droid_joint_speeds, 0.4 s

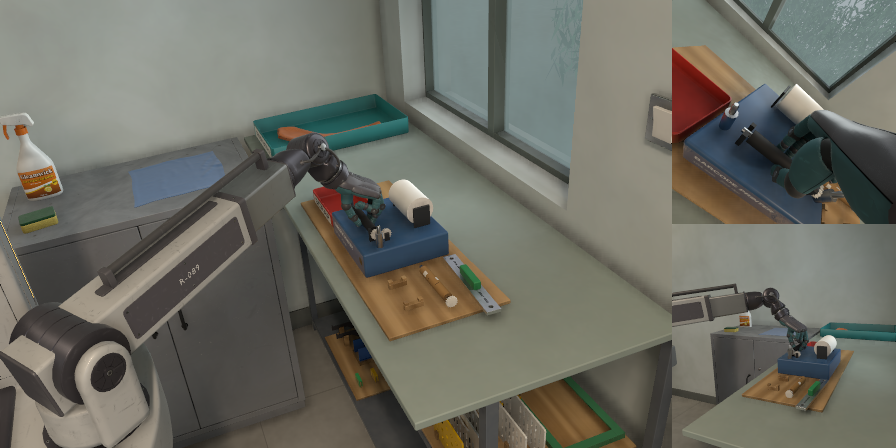R joints -34 97 111 -22 -67 37, 649 338 90, 0 0 -100, 100 -1 0, 14, tips 15 34 121, 23 63 122, 6 62 122, -8 28 65, -16 31 57. Torso joints 620. Camera 218 -816 787, 26 83 -49, 93 -36 -11

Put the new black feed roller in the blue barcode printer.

[0.00, 0.00, 0.000, 0.00, 0.00, 0.00, 0.82, -0.002, -0.033, 0.011, 0.001, 0.017, 0.004, 0.001, 0.024, 0.009, 0.001, 0.000, 0.004, -0.004, 0.000, -0.002, 0.000]
